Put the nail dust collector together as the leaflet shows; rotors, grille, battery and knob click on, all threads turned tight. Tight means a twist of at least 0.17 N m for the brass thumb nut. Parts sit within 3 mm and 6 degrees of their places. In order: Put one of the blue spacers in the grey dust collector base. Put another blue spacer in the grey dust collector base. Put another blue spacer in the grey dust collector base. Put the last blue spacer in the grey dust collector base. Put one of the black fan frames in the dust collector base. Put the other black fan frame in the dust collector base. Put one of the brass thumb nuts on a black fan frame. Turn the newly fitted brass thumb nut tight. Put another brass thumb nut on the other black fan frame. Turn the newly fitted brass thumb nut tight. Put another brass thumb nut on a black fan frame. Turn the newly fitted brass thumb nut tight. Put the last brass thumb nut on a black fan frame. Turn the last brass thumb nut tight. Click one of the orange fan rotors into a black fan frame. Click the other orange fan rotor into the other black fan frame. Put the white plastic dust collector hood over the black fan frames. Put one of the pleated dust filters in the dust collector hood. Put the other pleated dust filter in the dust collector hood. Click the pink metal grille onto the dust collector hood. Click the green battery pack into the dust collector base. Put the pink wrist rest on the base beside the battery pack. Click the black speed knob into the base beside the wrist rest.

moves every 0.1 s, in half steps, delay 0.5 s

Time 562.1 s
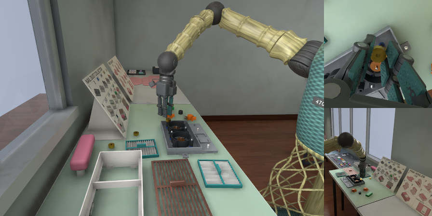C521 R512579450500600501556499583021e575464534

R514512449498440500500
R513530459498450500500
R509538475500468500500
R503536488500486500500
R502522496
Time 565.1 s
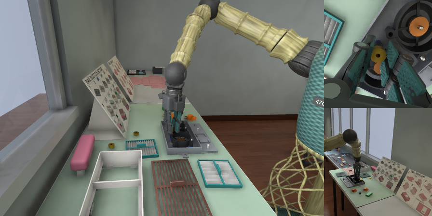C521 R518587428501600500597499523021e563459515

R502502500500608500500e503462458
R502500500500608500500
R502500498502608500500e505458446
R502500498502610500500
R502500500500612500500
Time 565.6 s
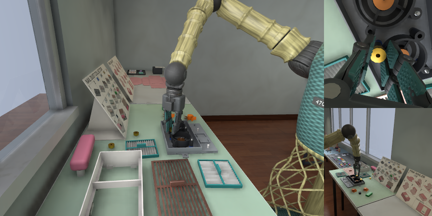C521 R518587428501600500573499431021e564449506

R502500498500614498500e507456426
R502500498502614498500e507460424
R502500496502614500500
R502500496502614500500e511464413
R502500496502614500500
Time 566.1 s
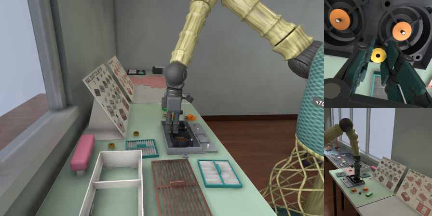C521 R518587429501600500477500403021e565438491

R502500496500614500500
R502500496500584500500e510482437
R502500496502538500500
hold
hold
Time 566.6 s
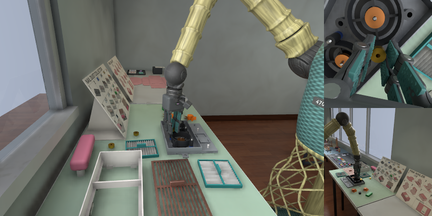C521 R518587429501600500403501474021e568427469

R502500496500496498510
R502500496500486498507
R502500496500448500500
R500498500498410500500e489522573
R500500502498394498500e485530593
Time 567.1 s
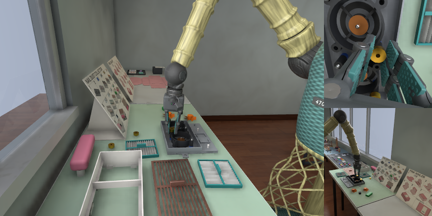C521 R518587429501600500401500513021e569425460

R500502502500390500500e485536589
R500500498500392500500
R500498498500392500500
R500498500500392500500e491542575
R500500500498392500500
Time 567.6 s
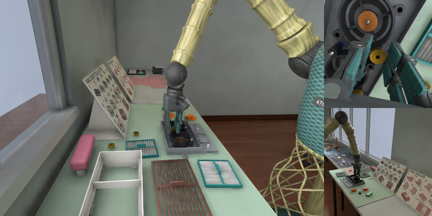C521 R519587429502600500410501457028e567429473

R500502500498392500500e492548567
R500500498500390500500
R500500498500392500500e494544552
R500500498500392500500
R500502502500392500500e497542544
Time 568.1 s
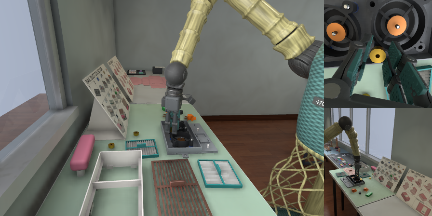C521 R519587429501600500490500400028e565440494

R500500500500390500500
R502500500500392500500e498538536
R500498496500394500500
R500500498500396498500e497534528
R500500498500398500500
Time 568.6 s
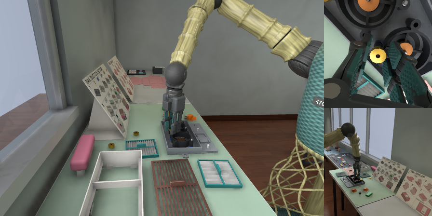C521 R518587429501600500580499441028e564451508

R500502500500398500500e497532524
R500498500500396500500
R500500500500396498500e500526520
R500500498500396500500
R500500498498396500500e500524518
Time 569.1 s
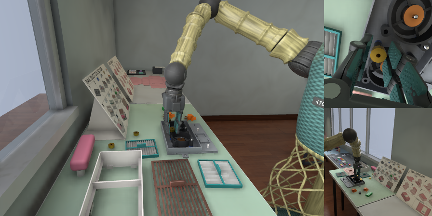C521 R518587428501600500594499535028e563460516

R502500500500396500500
R502500500500396500500e500524516
R500500500500396500500
R500500500500416498500e499518510
R500500500500458500500
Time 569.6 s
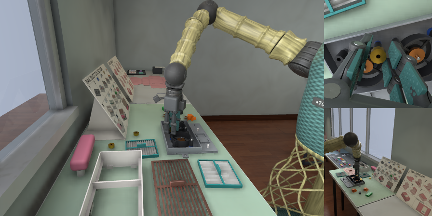C521 R518587428501600500523499597028e563467521

R500500498500488500500
hold
hold
R500500500500504500490
R500500500500514500500
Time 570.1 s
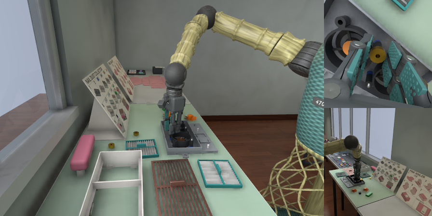C521 R518587428501600500448500585028e563471524

R500498500500548500500
R500498500500584500500e501486492
R500498498500600500500e500468480
R500498498500604502496e503442462
R500498498502604500500
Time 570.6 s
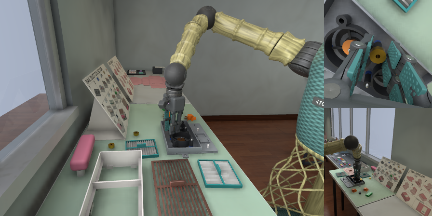C521 R518587428501600500451500587021e563471523

R500498498502604500500e501464472
R500498498502604500500
R500498498502604500500e501468472
R500498498502604500500
R500498498502604500500e504466470
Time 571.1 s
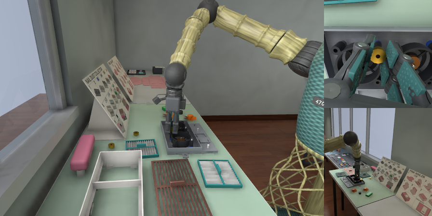C521 R518588428501600500537500593021e563461517

R500498498502604500500
R500498498502606500500e503462460
R500498498502608500500
R500498498500610500500e504458450
R500498498500610500500e507458446
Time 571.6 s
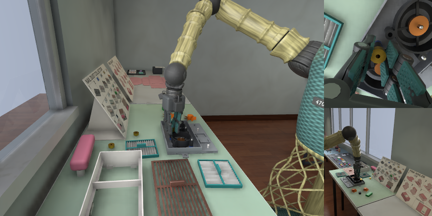C521 R518588428501600500598499521021e564453509

R500498498502610500500e507456440
R500498498502608500500
R500496498502608500500e509456431
R502496498502610500500
R500496498502610500500
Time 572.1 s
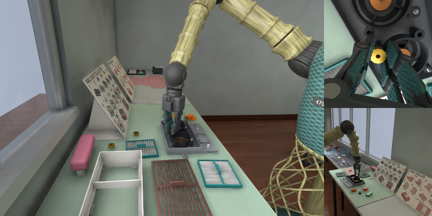C521 R518588429501600500568499427021e564442497

R502496496502608500500e512464419
R502496498502608500500
R502496496502608500500
R502496496502608500500e514476419
R502496496502608500500
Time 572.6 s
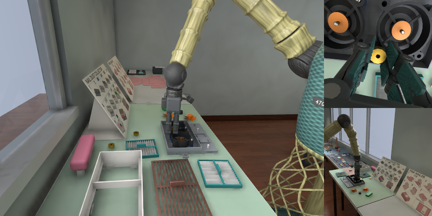C521 R518588429501600500472500404021e566431477

R502496496500608500500
R502496496500584500500
R502496496502540500500
hold
hold
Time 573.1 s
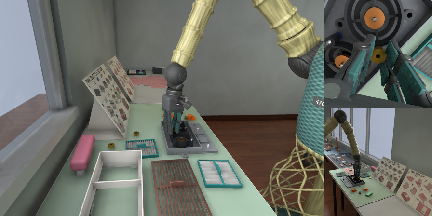C521 R518588429501600500407501464021e569425461

R502496496500496498510
R502496496500486498508
R502496498500448500500e495504544
R502500502498410500500
R500502504498394498500
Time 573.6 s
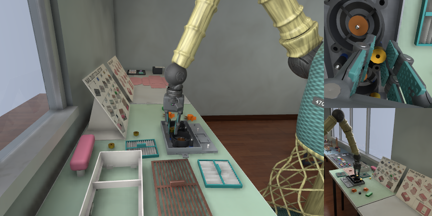C521 R518588429501600501401501513021e571423447

R500502502500392500500e486520579
R500500498500392500500
R500500500500392500500
R500500502498392500500e488532583
R500500500498392500500
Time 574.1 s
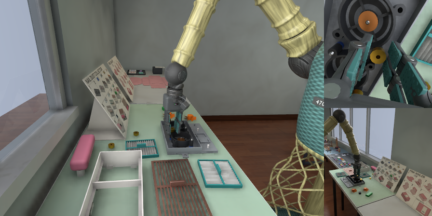C521 R518587429501600500410501457029e569425460

R500500498500390500500e488542581
R500500498500392500500
R500500500500392500500e491544571
R500500500500392500500
R500500500500392500500e495544560
